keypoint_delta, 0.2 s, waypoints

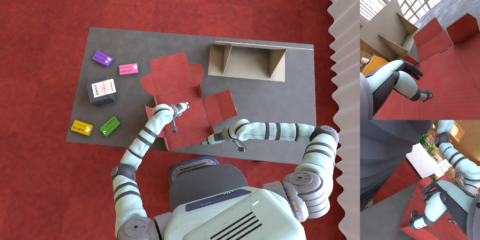R 125 1030 111, -17 98 -3, -97 -17 -16, 29, tips 13 11 90, 13 68 91, 5 37 62. L -8 1044 264, 0 100 0, -74 0 -67, 43, tips 13 -12 105, 17 -68 106, 3 -67 105. Base. Camera 1886, -2 98 21, 100 2 0

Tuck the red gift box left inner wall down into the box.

R499504499504501500495499499t500500500i500501501m500500500 L500500500496501497503501503t500500500i500500500m500501500 B500500500
